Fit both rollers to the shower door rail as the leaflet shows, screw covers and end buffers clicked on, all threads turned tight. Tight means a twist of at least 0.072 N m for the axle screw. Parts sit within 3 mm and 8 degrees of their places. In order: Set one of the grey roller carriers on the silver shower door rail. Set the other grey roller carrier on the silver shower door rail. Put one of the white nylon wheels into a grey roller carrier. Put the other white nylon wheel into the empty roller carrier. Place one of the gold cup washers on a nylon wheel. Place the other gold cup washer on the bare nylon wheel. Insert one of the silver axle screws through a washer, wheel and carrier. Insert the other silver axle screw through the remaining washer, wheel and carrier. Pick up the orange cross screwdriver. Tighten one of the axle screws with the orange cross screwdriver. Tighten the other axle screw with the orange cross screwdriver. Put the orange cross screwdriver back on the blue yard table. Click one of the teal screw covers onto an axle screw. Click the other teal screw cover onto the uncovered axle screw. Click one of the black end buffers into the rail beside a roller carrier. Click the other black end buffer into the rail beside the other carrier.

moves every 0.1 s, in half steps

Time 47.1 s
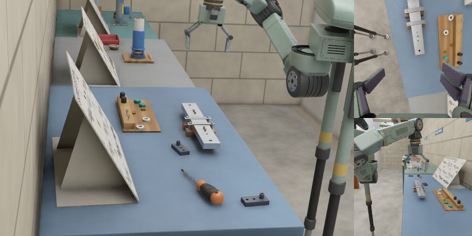C520 R532614726495600494400495497120e588591792

R500500500500500500460
R503504486499496502460
R507510463496492502460
R511518435494486503460
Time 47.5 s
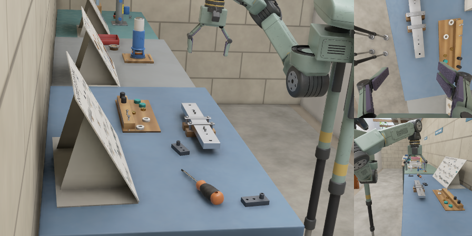C520 R533615722494600493400493495108e587591792

R518526411493480505460
R521532395490476506460
R522534388489474507460
R524536380489472507463e425518467
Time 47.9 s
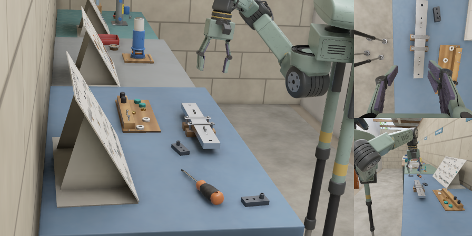C520 R538622699491598485404488477067e577592787

R526534381489474507500e415524459
R524536380488474509500e411528450
R523534382488474509500e410530440
R525536379489472512500e417522432
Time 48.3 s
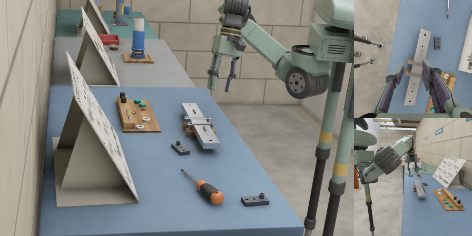C520 R543630673489596476411479460044e559597776

R524534380489472512500
R524534380489474512500e428518416
R522534384489476512500e429524409
R523536382489474515500e441514405
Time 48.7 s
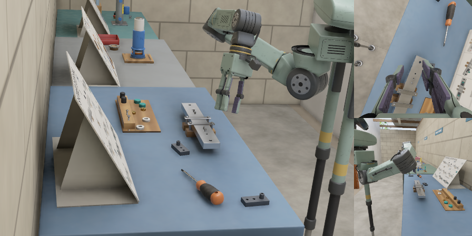C520 R548637648486593467422469445044e544599758

R523534382489474515500
R523532382489476515500
R521534381489476515500e457526393
R523534382490476517500e460536388
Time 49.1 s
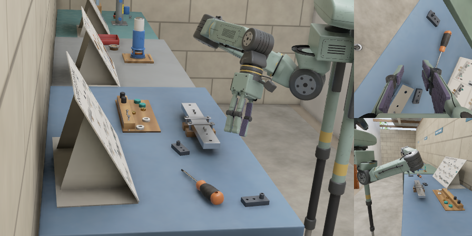C520 R553645623483589458437458435044e535601736

R522534384490476517500
R524534380490476517500
R520534383490478517500
R519532389490478517500
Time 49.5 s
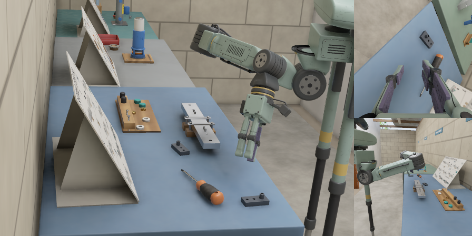C520 R558652598480585450455447428044e532604713

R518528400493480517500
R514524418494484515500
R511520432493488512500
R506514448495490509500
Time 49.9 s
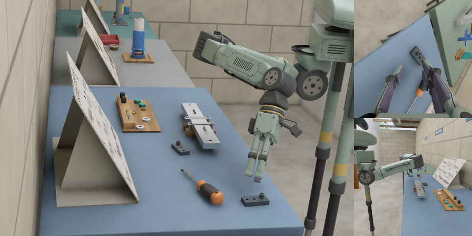C520 R562657582479581445468441426044e533606697

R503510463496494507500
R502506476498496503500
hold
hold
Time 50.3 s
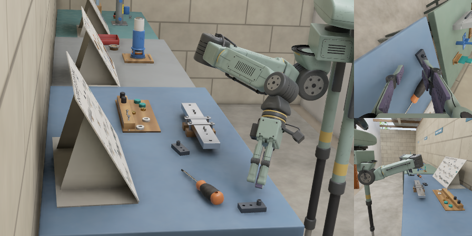C520 R563658578479580444471440426044e534606692

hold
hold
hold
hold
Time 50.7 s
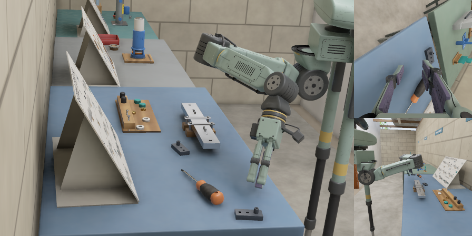C520 R563658578478580444471440426044e534607693

R495496484499500502500
R489494466
R487492458
R488492461497500501500
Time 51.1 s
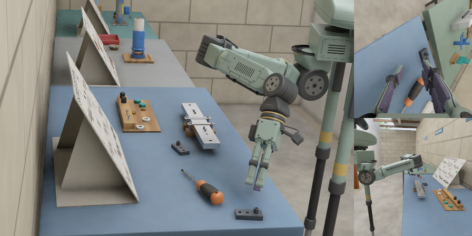C520 R561657572478580443472439426044e535607689

R493492468497498501500
R494494478
R497496489
hold
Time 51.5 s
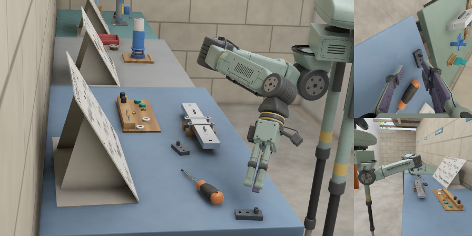C520 R559656567478579442473439426044e536607685

hold
hold
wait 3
R496502491510496499500
R493506480523490499500
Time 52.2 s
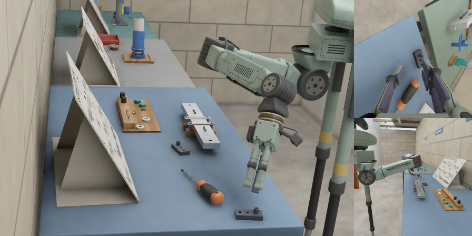C520 R559656566480582446474442423044e537607684

R492510470535484499500
R490510465541480496500
R488510464545476493500
R490512465541478493500
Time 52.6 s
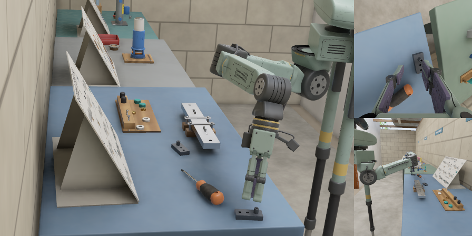C520 R557658559489595471486469406044e546608668

R493510471532482495500
R492508477525484496500
R492508482521488496500
R493508484518490496500
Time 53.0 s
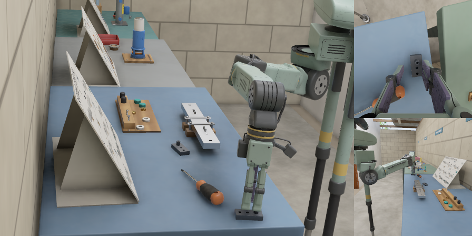C520 R555660554496599488496488401044e558611652

R497506485515490497500
R494506485514492496500
R494510485511492497500
R496516491510494499500
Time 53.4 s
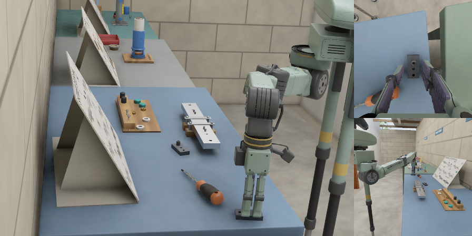C520 R555662551500600498502498400044e573615641

R498518496507496499500
R501518498
R500512500
hold
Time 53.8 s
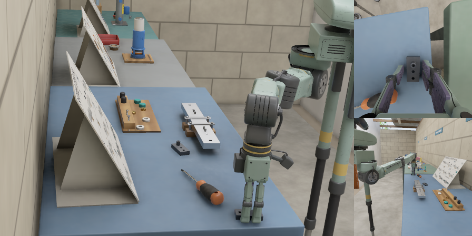C520 R555665551500600500503500400044e579617637

R498500499
hold
hold
hold
R500500500500500500460
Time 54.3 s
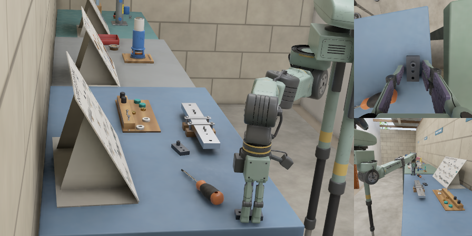C520 R554665551500600500503500400044e579617637

R500500500500500500460
R500500500500500500460
R500500500500500500461
hold
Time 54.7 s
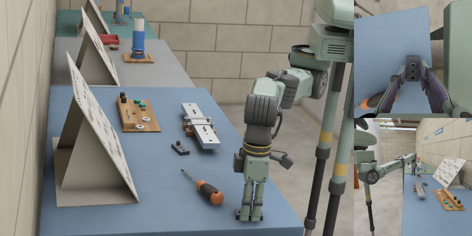C520 R554665551500600500503500400030e579617637

hold
hold
hold
R500492504500502500500
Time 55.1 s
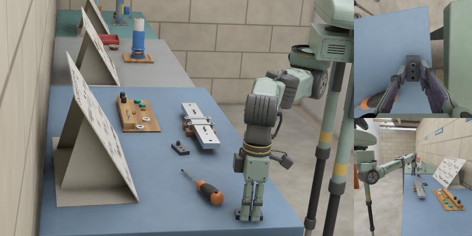C520 R554665551500600500503500400029e579617637

R499476511500504500500
R494466527500510500500
R492470546498518499500
R486476561498524499500
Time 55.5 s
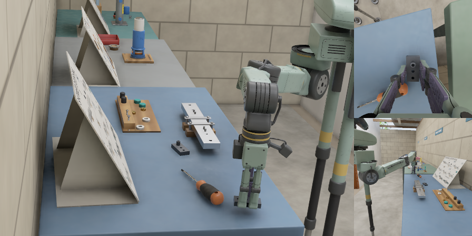C520 R553659558499600499493499400029e567613645

R482478580501530498500
R480478604502538497500
R477480622502546497500
R474482628502548497500
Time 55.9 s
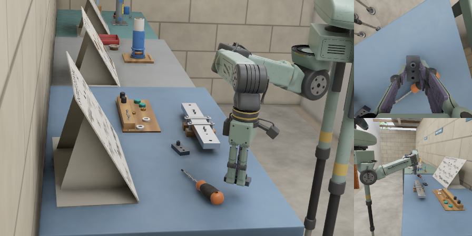C520 R549655577499600499469499405029e547607667

R476484624502546497500
R475486626501548498500
R476488624501548498500
R474490628504548498500
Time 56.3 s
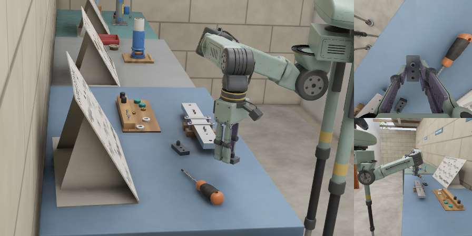C520 R543652606499600499436498423029e536602693

R475490626504548498500
R474490623501548498500
R474492619501546498500
R478494612503542499500
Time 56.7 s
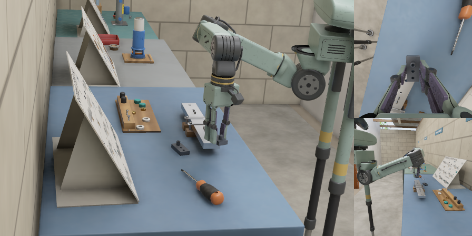C520 R538650632499600499414499449029e534598719

R480496597503536499500
R484496576501530498500
R486498566501526498500e508512562
R488500558501522498500e500530548
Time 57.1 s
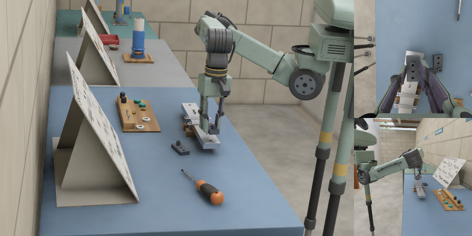C520 R535650646500600499406499466029e536597737

R488504553503520499500e499532546
R490504550502520501500
R493508540500516500500
R494512527500510500500
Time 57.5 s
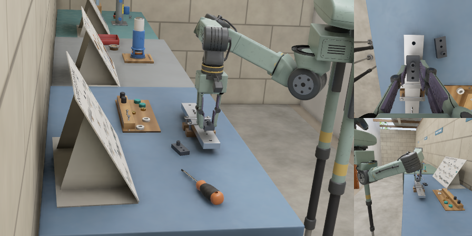C520 R533651657500600499402499481029e537602746

R497512514
hold
R500500500
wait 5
R499502502
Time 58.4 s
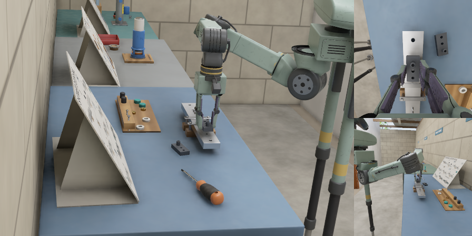C520 R533652658500600500402500482029e538602748

R499506502
R499508502
R500510500
R500510500
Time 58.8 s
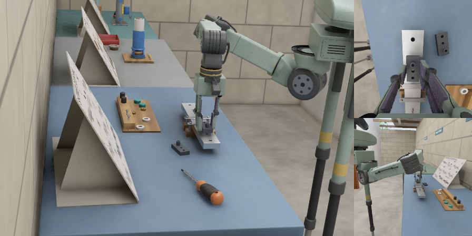C520 R532654659500600500402499482029e538603748

R500510500
R500510500
R500508500
R500504500
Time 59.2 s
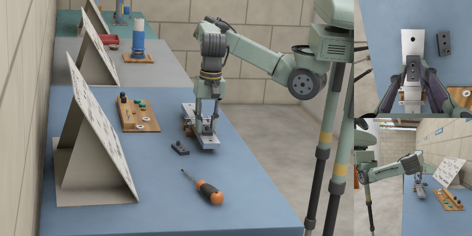C520 R532656659500600500402500481029e537604748

R500502500500502500500
hold
hold
R500502500500500500510
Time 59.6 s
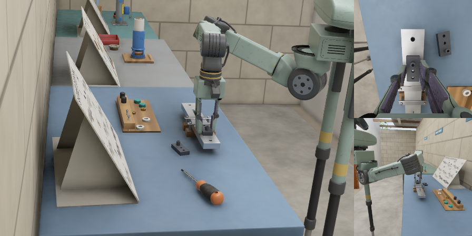C520 R532656659500600500402500482029e537604748

hold
hold
hold
R500498500
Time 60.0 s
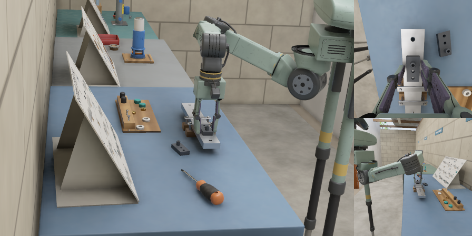C520 R532656659500600500402500482039e537604748

R500486500
R499476502499498502500
R495474504492494509500
R488478509486490520500
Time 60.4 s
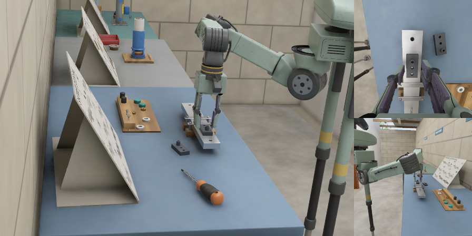C520 R532651659495600496402494479039e538603750

R482480515481484530500
R480482519476480539504
R479484520476478542500
R480488519480482539500
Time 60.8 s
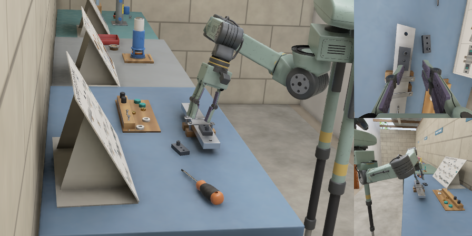C520 R527648663470593478412464469043e545605764

R483490513483484534500
R487494511486488529500
R491496508491492520500
R494496506495494513500
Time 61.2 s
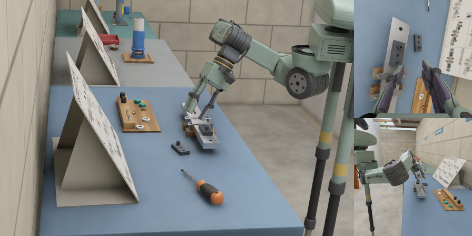C520 R525646665456583467423446467043e550610774

R498498503
R499500502499500502500
hold
hold
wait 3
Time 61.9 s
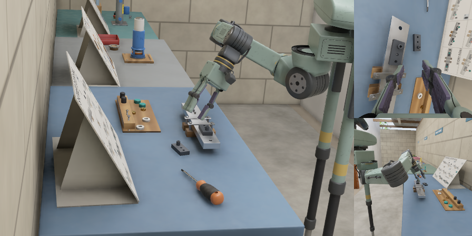C520 R525646666454582466424444467043e551611775

R498488495502500497500
R494482487505500491500
R486494469513500482500
R479516451520500472500
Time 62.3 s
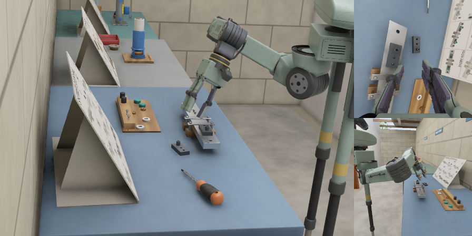C520 R523645661463588472419454463043e548608770

R472538436527502465500
R470550432528502463500
R474550440524500465500
R478544449521500471500
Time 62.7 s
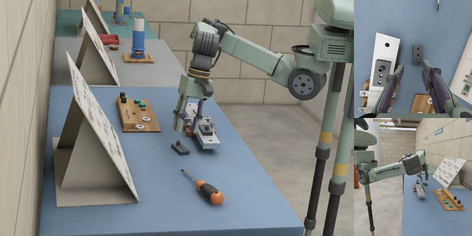C520 R517655648488599490411485458043e536605746

R483536461516502479500
R489530471511502485500
R491528479509500489500
R493528484507500492500
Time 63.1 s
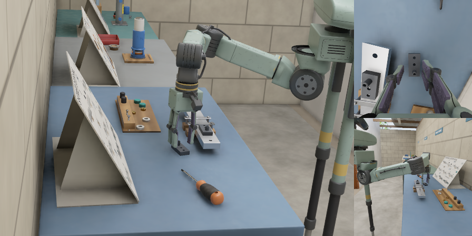C520 R515661642499600499409499458043e531608732

R496526491
R499524497501500498500
R500514500
hold
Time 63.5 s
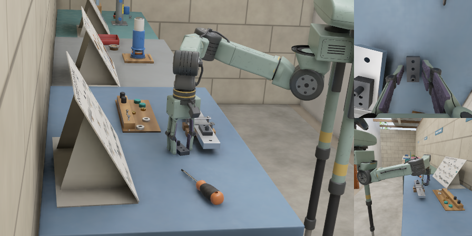C520 R514665641501600500409501458043e530610729

R500500500
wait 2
R500500500500500500460
R500500500500500500460
R500500500500500500460
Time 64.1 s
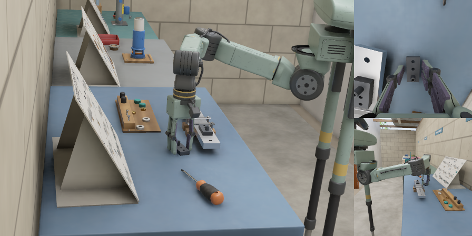C520 R514665641500600500409500458038e530610730

R500500500500500500462
hold
hold
hold
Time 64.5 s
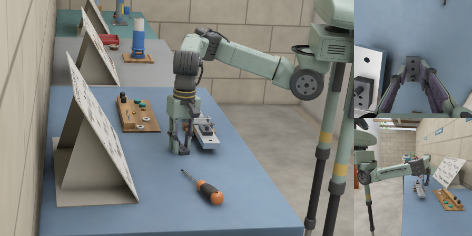C520 R514665641500600500409500458030e530610730

hold
R500496500
R502478505
R503458515500502500500
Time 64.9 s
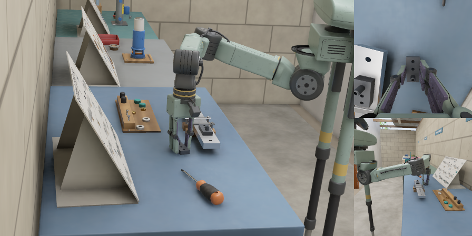C520 R514665641500600500409501458029e531609730

R507448548500506500500
R514448581500510500500e522482575
R517458608500512500500
R521468618501514498500
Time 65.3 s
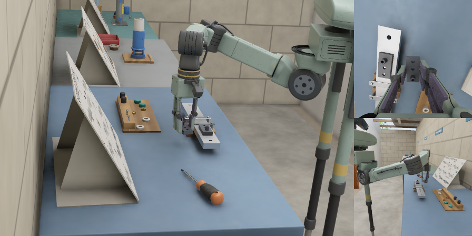C520 R517653657499600499407499463029e535605745

R521476622501516498500
R521482622501514498500
R519486617501514498500
R518490602501512498500
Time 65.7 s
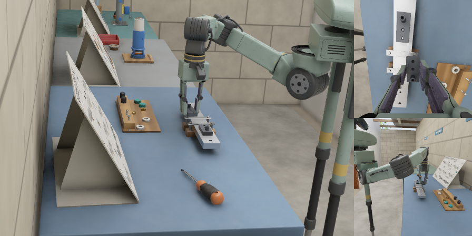C520 R521649682499600499404499474029e547605767

R515494587501510498500
R512500571501508498500
R510506556503508499500
R507512548503506499500
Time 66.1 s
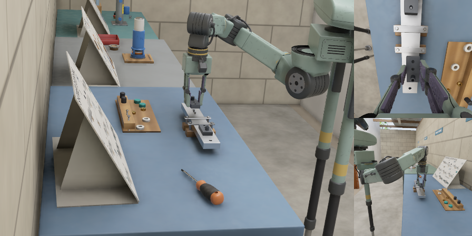C520 R524649697500600500402500480029e557607780

R506518531
R503520515
R500514504
hold
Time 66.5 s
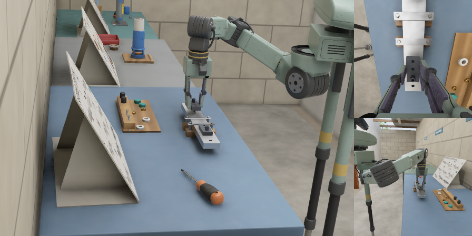C520 R524652702500600500402500481029e560609783

hold
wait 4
R501502498500502500500
R501504498
R500506500
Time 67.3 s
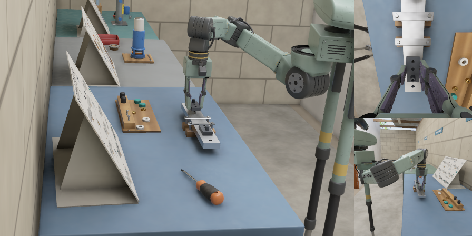C520 R524653702500600500402500482029e560609783

R500508500
R500510500
R500510500
R500510500
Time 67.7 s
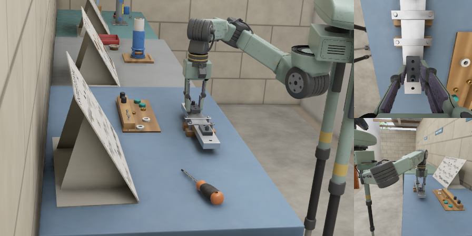C520 R524654702500600500402500482029e559610783

R500510500
hold
R500502500
hold
hold
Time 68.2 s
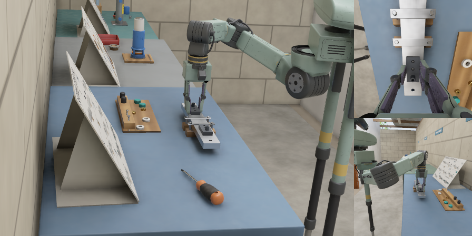C520 R524656702500600500402500482029e559611783

R500502500500500500510
hold
hold
hold
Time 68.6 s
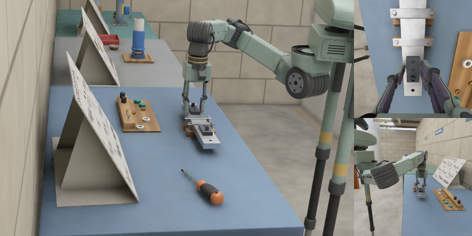C520 R524656702500600500402500482039e559611783

R500490500
R500474500
R496466500499506502500
R490472497499518506500
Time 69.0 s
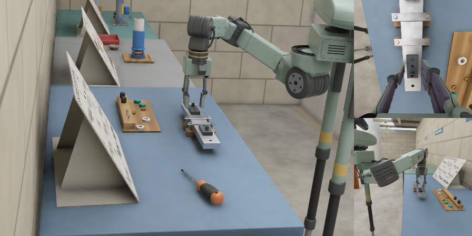C520 R524651702499600500401499485039e560609783

R480478495496532511500
R472486493493544517500
R466494495491554520496
R463498493490560522500
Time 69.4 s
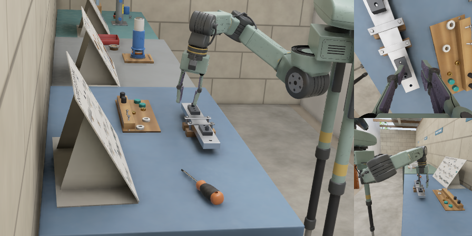C520 R518648700486599497403487520038e562604783

R461502492485560522500
R459504491481562521500
R459506491478562522500
R461506492477560521500e506502506
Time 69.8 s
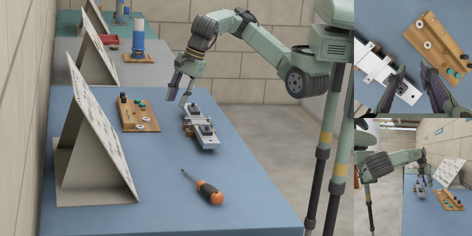C520 R509649698469595494424479562035e565601784

R461508492474558522500
R463510493472556521500
R466510495474550517500
R472508493476540514500
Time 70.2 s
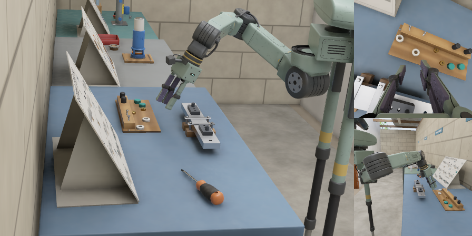C520 R501651697454588492457486589035e565602785

R475508495477534512500
R481510496481528510500
R486510497484522507500
R486512497486520508500
